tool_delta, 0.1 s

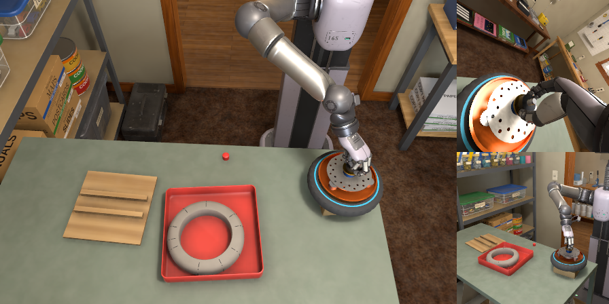R 324 821 544, 0 100 0, 61 0 -79, 27, tips 13 21 104, 20 61 105, 5 60 105, -9 34 51. Base. Camera 984, 0 81 58, 100 0 0

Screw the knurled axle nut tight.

R500500499500500518485t500512497i499492498m500493498r500500498 B500500500
